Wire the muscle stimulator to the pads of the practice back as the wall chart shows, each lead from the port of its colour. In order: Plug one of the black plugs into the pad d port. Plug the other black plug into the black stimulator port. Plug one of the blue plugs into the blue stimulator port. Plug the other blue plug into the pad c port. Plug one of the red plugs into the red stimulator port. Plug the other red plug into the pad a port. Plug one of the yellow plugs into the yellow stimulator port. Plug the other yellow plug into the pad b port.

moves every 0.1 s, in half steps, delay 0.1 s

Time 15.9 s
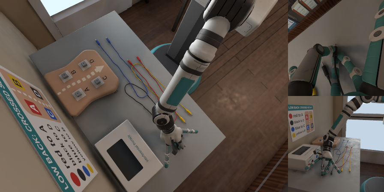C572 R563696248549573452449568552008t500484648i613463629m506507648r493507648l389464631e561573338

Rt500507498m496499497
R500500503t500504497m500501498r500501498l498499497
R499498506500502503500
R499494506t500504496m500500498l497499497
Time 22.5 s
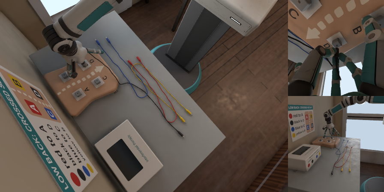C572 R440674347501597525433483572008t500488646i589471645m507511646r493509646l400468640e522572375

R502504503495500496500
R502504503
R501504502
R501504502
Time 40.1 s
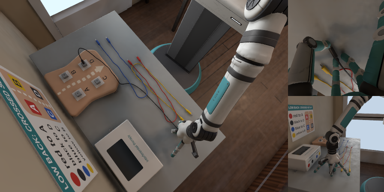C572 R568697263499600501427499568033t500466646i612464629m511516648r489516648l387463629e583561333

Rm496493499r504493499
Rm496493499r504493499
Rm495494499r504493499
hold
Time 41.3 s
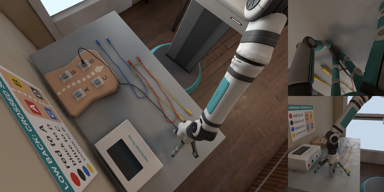C572 R568697263500600500427500568020t500465646i612464629m506507647r494507647l387463629e583561333

R499500506485500483500
R499500506482500481500m497500499r502499500
R499500506478500476500m495500499
R497500507476500473500m494501499r502499500
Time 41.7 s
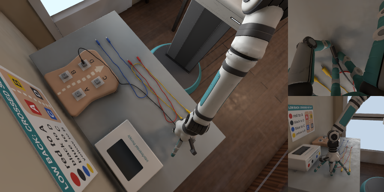C572 R568697263514598487428519567019t500465647i612464629m507506647r494507647l387463629e576557335

R495500506473500470500m497501499r503500499
R497500507472500471500m498501500r504500499
R497500507472500471500r503501499
R496500505472500471500r502501500
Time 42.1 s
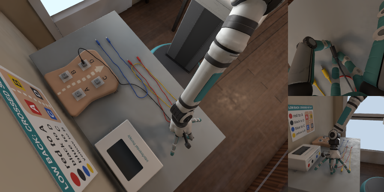C572 R568697263531591471434542562019t500465647i612464629m507506647r494506647l387463629e570557338

R496500505472500471500r501500500
R498500504476500473500
R498498501485500483500
hold
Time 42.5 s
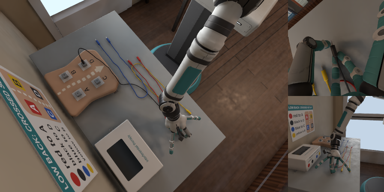C572 R568696263548576456445566552019t500465647i612464629m507506647r494506647l387463629e562562340

hold
Rm498500499
R500498503t500513501
Rt500512502r502500499
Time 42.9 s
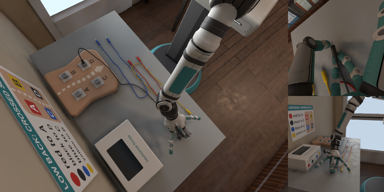C572 R568696263550573454447568550019t500465647i612464629m507506647r493506647l387463629e561563340

Rt500513500
Rt500510499
hold
Rt500508498
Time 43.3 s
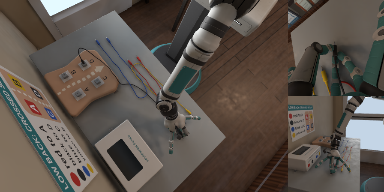C572 R568696263550573454447568550010t500480648i612464629m507506647r493506647l387463629e561563340

Rt500509497
Rt500510496m496500499
Rt500509495m494499498
Rm492498497r504499498
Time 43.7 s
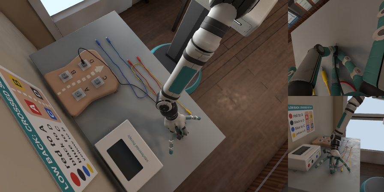C572 R568696263550573454447568550007t500485647i612464629m507507647r494507647l387463629e561563340

Rt500507494m491497496r505498497
Rt500505495m490496496r505498498
Rt500504495m489494495r503498499
hold
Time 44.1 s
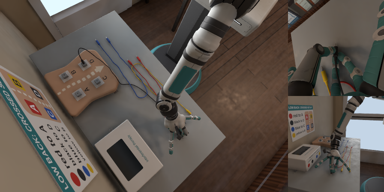C572 R568696263550573454447568550007t500485646i612464629m505508647r493508647l387463629e561563340

hold
hold
hold
R501496504498500501500t500498501i499500501m498495497r506497497l501500501
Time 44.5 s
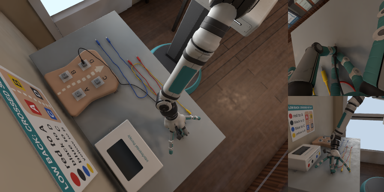C572 R568696263550573454447568550007t500484644i612464629m504507648r491507648l387463629e561563340

R499494506t500501500i497501503m497493496r508495496l503501503
R500490503t500502499i494502505m496492495r508494495l506502505
R500486503t500503499i494502505m495494496r506496496l506502505
R500480503i494502505l506502505
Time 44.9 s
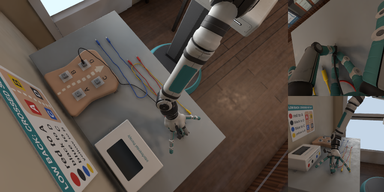C572 R568695263550573453446568550007t500482645i610464631m506505647r493505647l390464631e561562340

R500474503i494502505l506502505
R500470503t500504498i494502504r506497497l506502504
R501472502i494502504l506502504
R501482502i494502504l506502504
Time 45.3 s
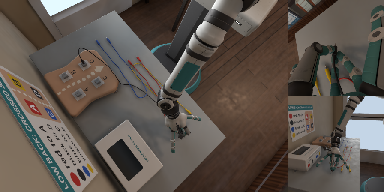C572 R568691263550573453446568550007t500482646i603467637m505505647r493505647l397467637e561558341

Ri494502504l506502504
R500498503i494502504m494494496l506502504
Ri493502504r506496496l507502504
R498496501t500505498i494502503l506502503
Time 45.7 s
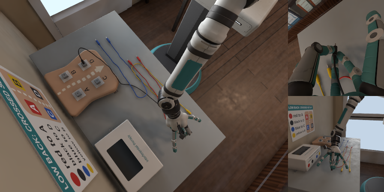C572 R568689263550573453446568550007t500482645i596469642m506505647r493505647l404469642e562556342

R493482500
R487470499501502502500
R483472497510516507500
R479482495519530513500
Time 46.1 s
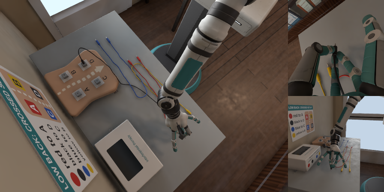C572 R566686263549574453446568550006t500482646i590471644m505505647r493504647l410471644e562554343

R481488494523540518500
R481492494522546521500
R482494496518550521500
R480498497512554523500
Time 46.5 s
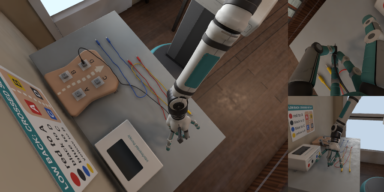C572 R562684261526586455457552574006t500482646i590471645m505505647r493504647l410471644e568546343

R479498495505556524500
R480500497500552520500
R484500499496538515500
R490500500495526511500
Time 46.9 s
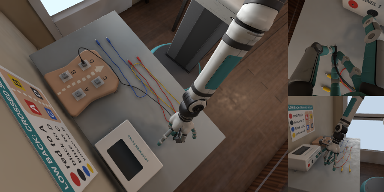C572 R556684260495589456483543589006t500482646i590471645m505505647r493504647l410471644e576543342

R493500500494520509500
R496500501493518507500
R494500502493516507500
R492502503491518509500
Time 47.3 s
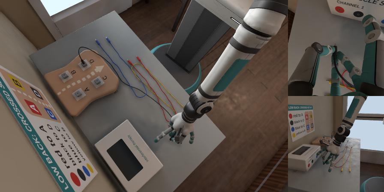C572 R554684259481587455495545589006t500482646i590471645m505505647r493504647l410471644e580543341

R488504501485530511500
R483504497475542513500
R482504496468544513500
R481506494463542514500
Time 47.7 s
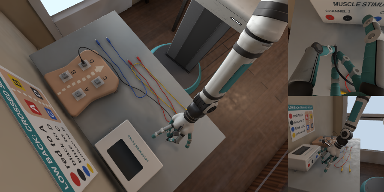C572 R551685258464580451511555583006t500482646i590471645m505505647r493504646l410471644e583546338

R481506494457538512500
R481508494453536510500
R481508494453530507500
R483508493455524506500
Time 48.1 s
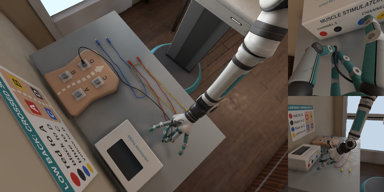C572 R546686256443559444526579556006t500482646i590471645m505505647r493504646l410471644e588556334

R475512489465516503500
R469516485480508502500
R472514486
R479512488
